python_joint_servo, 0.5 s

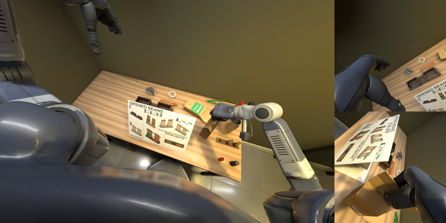R joints 68 48 -87 107 71 -72 -51, 425 -150 1070, 17 -4 -98, 19 98 -1, 0, tips 16 41 124, 21 52 126, 4 49 124, -13 46 121, -28 49 109. L joints 68 96 -32 107 89 -115 36, 386 301 1430, 0 0 -100, -100 0 0, 96, tips 15 12 123, 21 -106 124, 4 -106 125, -12 -107 122, -28 -104 102. Torso joints 776. Base. Head 17 61. Camera 96 20 1620, 47 15 -87, 30 -95 0
right.servo_j([1.189, 0.841, -1.513, 1.862, 1.237, -1.251, -0.891])
right.gripper.move(0.000)
right.move_thumb(0.016, 0.041, 0.124)
right.move_index(0.021, 0.052, 0.126)
right.move_middle(0.004, 0.049, 0.124)
right.move_ring(-0.013, 0.046, 0.121)
right.move_little(-0.028, 0.049, 0.109)
left.servo_j([1.192, 1.677, -0.550, 1.867, 1.558, -2.012, 0.634])
left.gripper.move(0.096)
left.move_thumb(0.015, 0.012, 0.123)
left.move_index(0.021, -0.106, 0.124)
left.move_middle(0.004, -0.106, 0.125)
left.move_ring(-0.012, -0.107, 0.122)
left.move_little(-0.028, -0.104, 0.102)
torso.move(0.776)
base.move(0.000, 0.000, 0.000)
head.move(0.305, 1.056)

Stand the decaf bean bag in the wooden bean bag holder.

right.servo_j([0.932, 0.973, -1.397, 1.600, 1.508, -1.342, -1.262])
right.move_thumb(0.020, 0.075, 0.104)
right.move_index(0.018, 0.026, 0.113)
right.move_middle(0.005, 0.041, 0.119)
right.move_ring(-0.012, 0.043, 0.119)
left.servo_j([1.193, 1.677, -0.549, 1.868, 1.559, -2.012, 0.634])
